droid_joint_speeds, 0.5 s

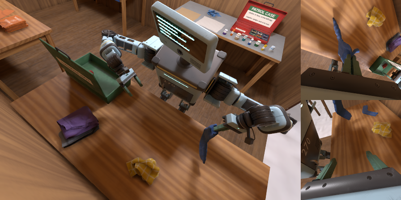R joints 116 82 -78 139 129 -56 -39, 326 -179 249, -1 77 -64, 100 -1 -3, 91. L joints 144 93 -80 134 -54 94 74, 302 327 306, 14 -39 -91, 38 -83 41, 4. Torso joints 403. Base. Camera 785 160 941, -53 -26 -81, -57 81 11

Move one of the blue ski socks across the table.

[0.00, 0.00, 0.00, 0.00, 0.00, 0.00, 0.00, 0.17, -0.01, -0.02, 0.01, 0.05, 0.00, -0.04, 0.05, 1.00, 0.000, 0.000, 0.000, 0.000]
